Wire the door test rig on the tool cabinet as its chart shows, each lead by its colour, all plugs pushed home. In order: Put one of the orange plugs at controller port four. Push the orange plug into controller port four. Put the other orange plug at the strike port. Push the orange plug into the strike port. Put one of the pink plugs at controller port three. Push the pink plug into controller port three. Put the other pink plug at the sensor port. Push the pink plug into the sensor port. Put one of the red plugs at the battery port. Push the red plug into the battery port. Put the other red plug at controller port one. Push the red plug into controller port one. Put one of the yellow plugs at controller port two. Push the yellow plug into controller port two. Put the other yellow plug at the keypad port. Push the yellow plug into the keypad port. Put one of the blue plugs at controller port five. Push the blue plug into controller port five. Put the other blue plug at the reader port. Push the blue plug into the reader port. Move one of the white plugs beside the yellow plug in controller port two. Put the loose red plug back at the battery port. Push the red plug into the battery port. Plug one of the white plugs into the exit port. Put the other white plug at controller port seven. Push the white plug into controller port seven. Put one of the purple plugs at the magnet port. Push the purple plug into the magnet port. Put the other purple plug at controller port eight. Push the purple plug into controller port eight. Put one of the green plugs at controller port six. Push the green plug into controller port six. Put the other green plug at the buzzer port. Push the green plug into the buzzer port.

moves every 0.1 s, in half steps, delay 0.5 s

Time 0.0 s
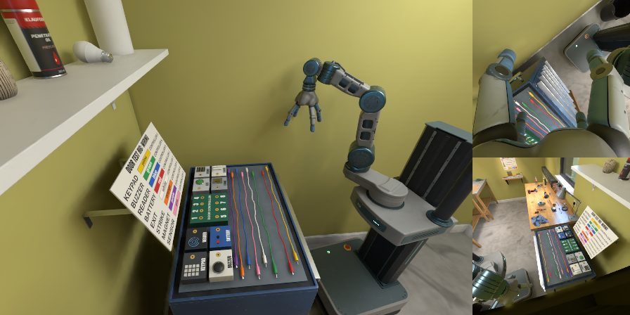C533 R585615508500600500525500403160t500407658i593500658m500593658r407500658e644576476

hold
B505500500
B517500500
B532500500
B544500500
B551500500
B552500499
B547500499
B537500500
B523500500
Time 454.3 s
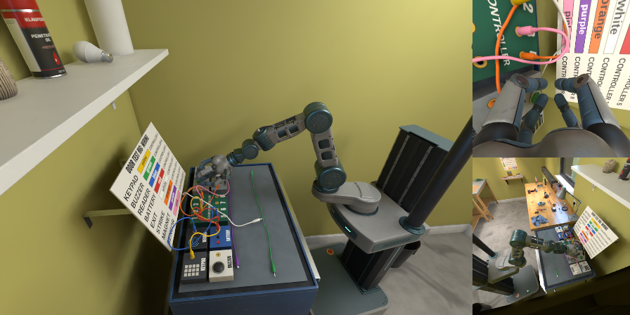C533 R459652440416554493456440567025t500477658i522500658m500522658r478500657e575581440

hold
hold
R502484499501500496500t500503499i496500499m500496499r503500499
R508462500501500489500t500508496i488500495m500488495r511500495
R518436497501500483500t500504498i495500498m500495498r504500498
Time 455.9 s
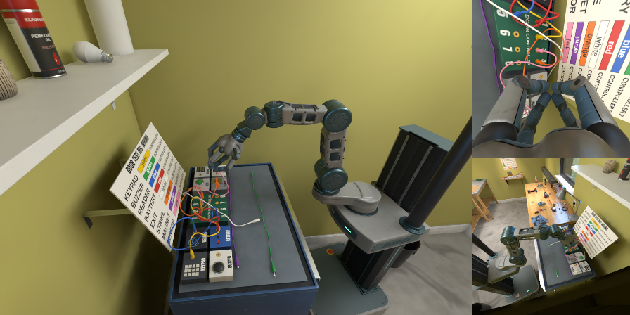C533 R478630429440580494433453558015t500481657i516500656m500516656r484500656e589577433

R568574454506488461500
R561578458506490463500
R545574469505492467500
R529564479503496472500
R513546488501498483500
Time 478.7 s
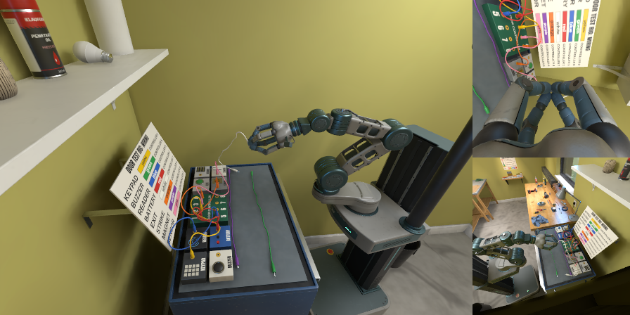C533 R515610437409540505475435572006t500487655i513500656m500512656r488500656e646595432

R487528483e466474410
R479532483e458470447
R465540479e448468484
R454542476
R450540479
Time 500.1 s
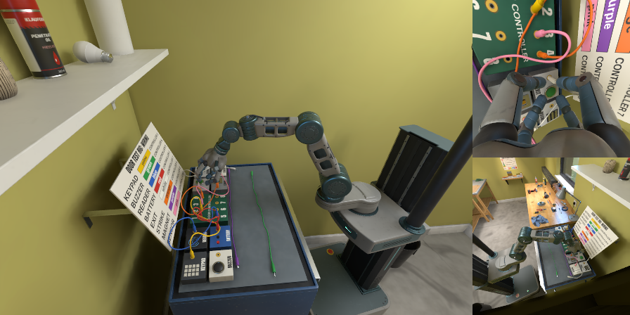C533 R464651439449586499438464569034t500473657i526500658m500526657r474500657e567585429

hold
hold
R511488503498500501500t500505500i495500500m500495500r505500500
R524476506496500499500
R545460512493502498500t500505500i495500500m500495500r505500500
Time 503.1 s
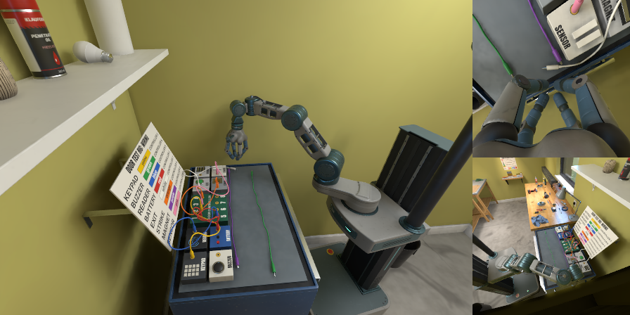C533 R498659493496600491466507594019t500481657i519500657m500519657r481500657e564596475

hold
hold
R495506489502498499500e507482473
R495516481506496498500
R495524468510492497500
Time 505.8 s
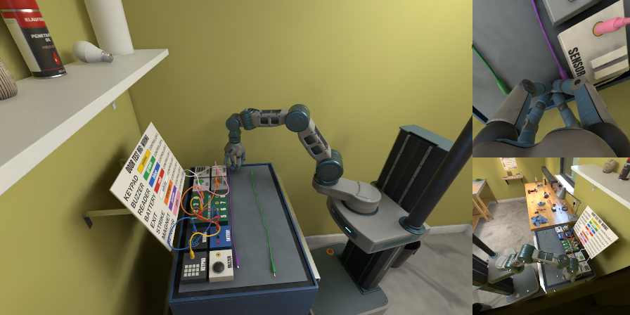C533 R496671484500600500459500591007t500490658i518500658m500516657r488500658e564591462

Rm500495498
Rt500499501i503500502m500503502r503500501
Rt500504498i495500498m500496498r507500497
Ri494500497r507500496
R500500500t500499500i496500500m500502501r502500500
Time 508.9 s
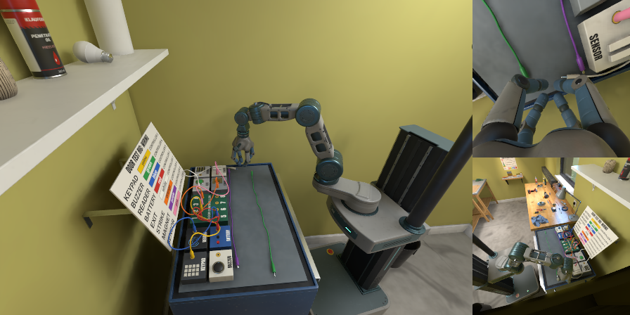C533 R507663487499600500458500591021t500480657i519500658m500520657r480500657e574585462

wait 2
R500490494t500490500i510500500m500510500r490500500
R500480485t500478500i522500500m500522500r478500500
R499470475501496504500t500472500i531500500m500530500r470500500
R499464465500492508500t500478500
R498468457500482516500
R497476451501474527500t500495500
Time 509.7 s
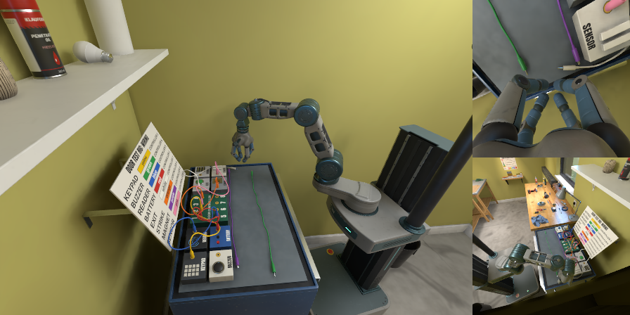C533 R506660490500600500458500591021t500480657i519500658m500520657r480500657e573585464

R494482450501468535500
R494486450502466537500r499500500
R493490452504466536500
R493492454507470533500
R496492464508478527500
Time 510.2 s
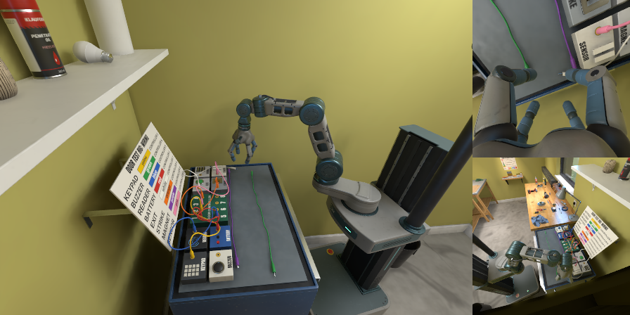C533 R506652483493600500452497588080t500450657i550500658m500549658r451500658e578582459

R498494478505486517500
R497498490502492508500
hold
hold
hold
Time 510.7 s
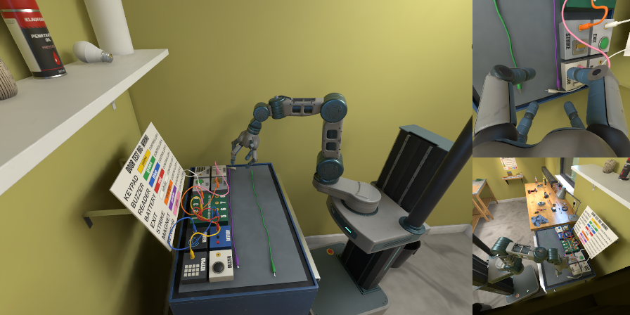C533 R504649470463593497433475570084t500449657i552500658m500551657r449500657e596577454

Rt500501500
Rt500508503i496500503m500495503r504500503
Rt500533504i489500507m500488508r512500508
Rt500555497i479500509m500482509r518500509
Rt500569482i480500507m500479507r522500507
Ri483500503
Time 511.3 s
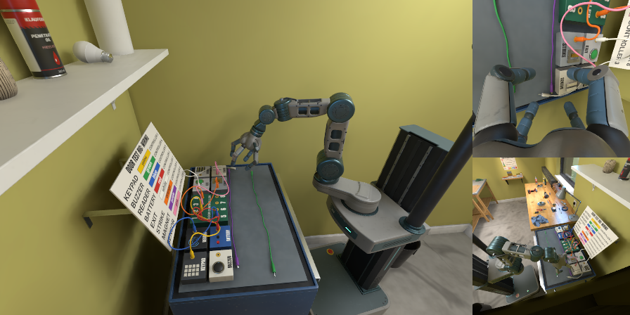C533 R503648467456590496431468565084t500449657i552500658m500551657r449500657e600576452

Ri490500501m500490501
Ri496500500m500496500r503500500
Rt500504497i496500497m500491496r503500497
Rt500495502i491500487m500488486r506500487
Rt500487507i493500470m500488469r509500471
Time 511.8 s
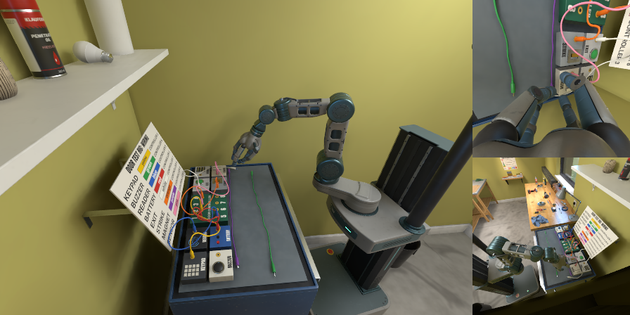C533 R503648467456590496431468565003t500512653i534500667m500533667r467500667e600576452

Rt500482509i496500462m500488460r503500461
Rt500482509i501500469m500493466
Rt500488505i503500485m500494479
Rt500493502i504500496m500501491
Ri502500496m500500496r499500497
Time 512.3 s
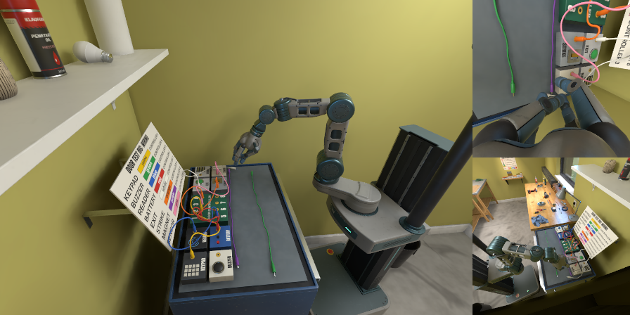C533 R503648467456590496431468565000t500521648i521500661m500529664r478500662e600576452

R498502499t500498501
R488510493t500500501
R474522489t500501500
R458538483
R448548479
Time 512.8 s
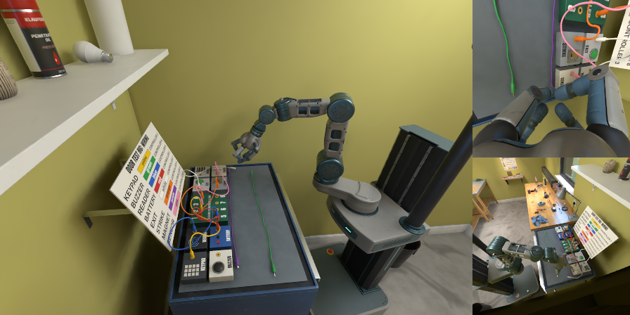C533 R503648467456590496431468565002t500500657i521500628m500522627r479500626e600576452

R451554482501500502500
R463554487
R478550494
R487548497
R494540500
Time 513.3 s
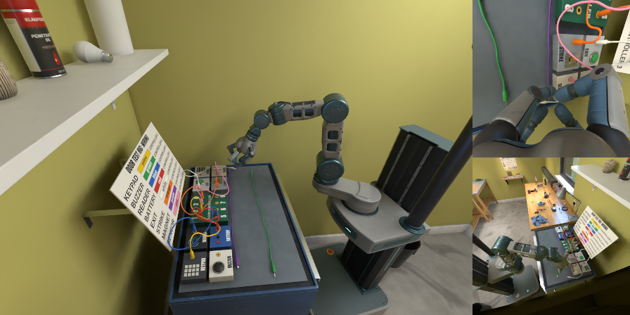C533 R496654464456590496431469565002t500500658i521500624m500521625r479500625e595577452

R500530500
R504520501
R508512500
R515506502
R523502502
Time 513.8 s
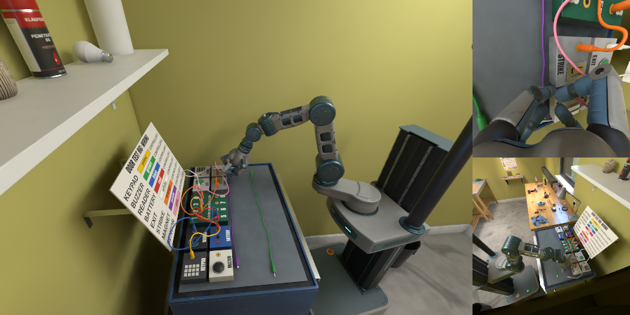C533 R489668461456590496431468565002t500500657i521500624m500521625r479500625e583579452

R536502502t500498501
R542500503
R548500501e541492507
R551500502t500497502
R552500502
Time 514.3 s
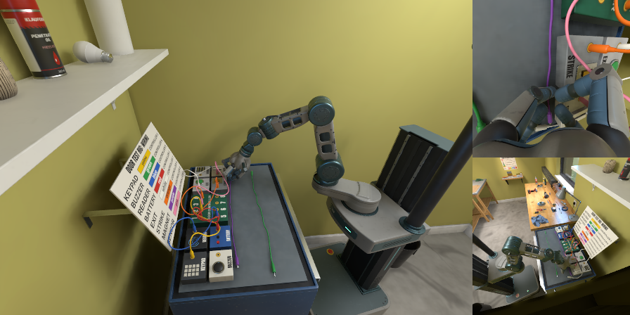C533 R491672462455589496431468565000t500502657i521500624m500521625r479500625e582579453

R550502501t500497502
R542502501
R532498502
R513484501t500496501
R499466502498502499500t500497501
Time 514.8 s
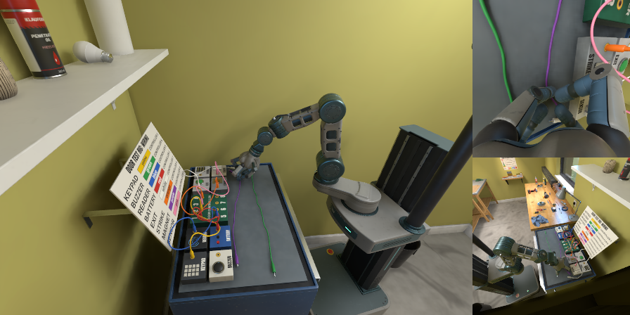C533 R503671463455589497431467565001t500501657i521500624m500521625r479500625e592577453

R490448515495508491500t500500499
R487436529493516483500t500502499
R482432540492522477500
R481434545492528473500
R487446541494524477500
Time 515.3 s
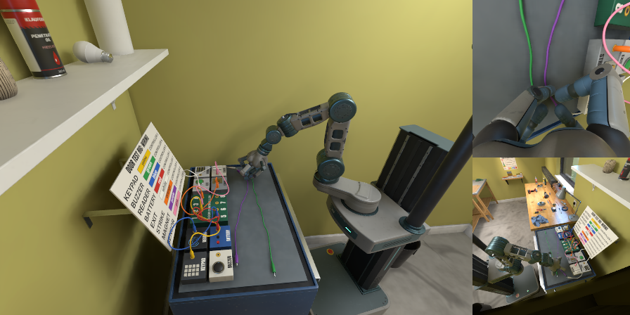C533 R511669463455589496431468565004t500498658i521500624m500521625r479500625e602576453

R490462530495518483500
R495480518499510490500
R497494505501504496500
hold
hold
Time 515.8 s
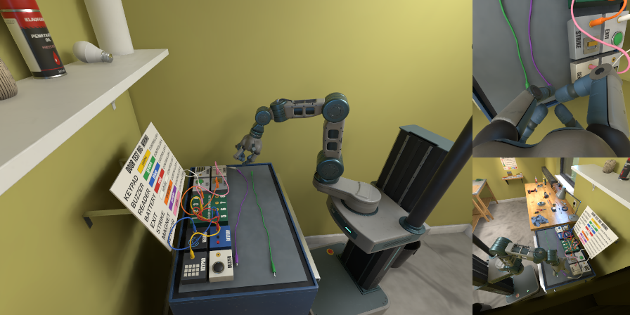C533 R508653472471596498440483578002t500500658i521500624m500521625r479500625e596577454

hold
hold
R491512505502494506500
R484526509501488512500
R477542513503482518500
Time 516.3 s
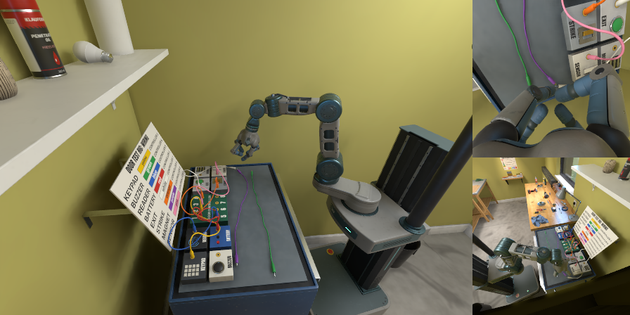C533 R507649475477597498444488582002t500500658i521500624m500521625r479500625e591578456

R469552517506478521500
R467558517508476523500
R471560516508478523500
R480552512505484517500
R489544505503492510500
R497532503
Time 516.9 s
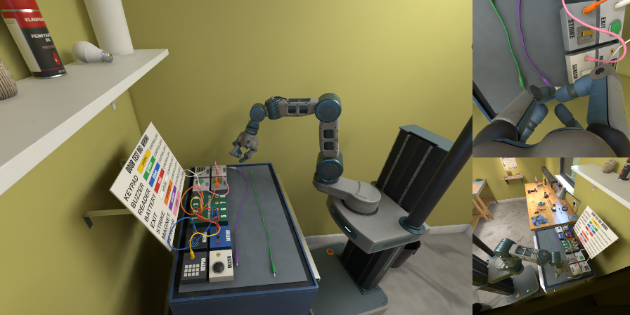C533 R504654476470595497439483577002t500500658i521500624m500521625r479500625e591578457

R502522499
R510512497
R513506496
R522502496
R526502495
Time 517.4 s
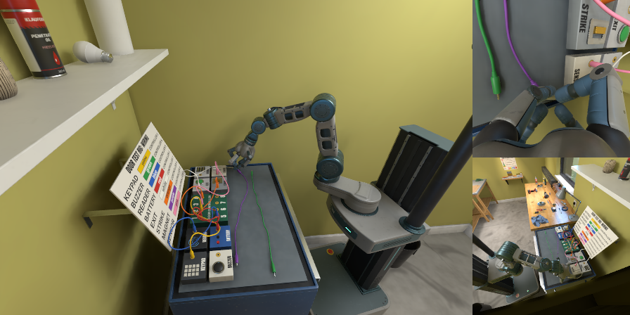C533 R497668480456590496431469565002t500500658i521500624m500521625r479500625e587579461

R526500495500498500500t500499501
R524500495
R515494496500500500500
R506486500t500498501
R495476505t500499500
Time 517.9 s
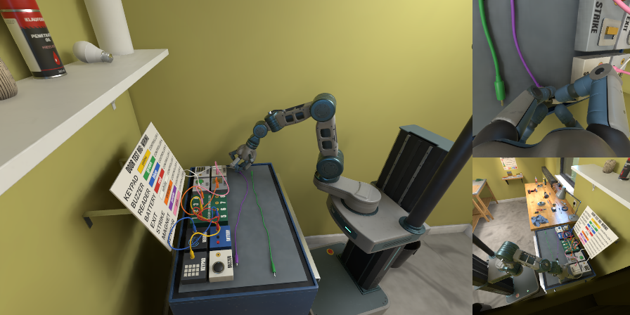C533 R500671479455589496431468565001t500501657i521500624m500521625r479500625e588579461

R484468517
R472474533
R461490546t500501500
R458502549
R463508546
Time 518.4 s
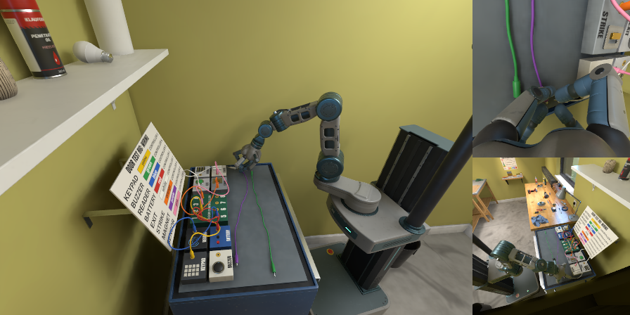C533 R504670478455589496431468565002t500500658i521500624m500521625r479500625e593578460

R477518529
R489526513
R497524503
R501518498
R506510490
